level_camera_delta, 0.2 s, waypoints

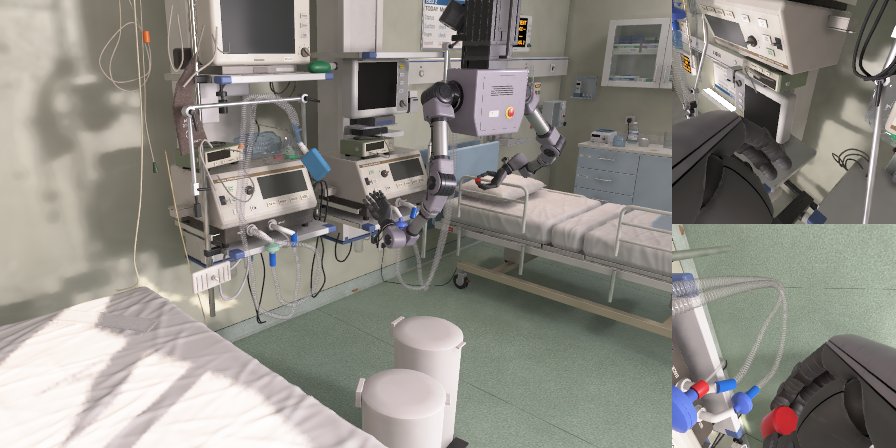R 751 635 2813, -100 -1 -6, -1 100 5, 19, tips 15 31 123, 22 65 126, 5 65 126, -12 57 122, -30 58 109. L 135 600 2285, -64 -74 19, -30 1 -96, 66, tips 15 -6 124, 24 -87 126, 5 -87 125, -14 -87 121, -37 -88 109. Base. Camera 972, 0 30 95, 100 0 0

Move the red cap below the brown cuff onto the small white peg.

R501499501500500500486t507541478i498470486m500480491r499501500l500500500 L501500501500500500501t500501500i500500500m500500500r500500500l500500500 B554330618
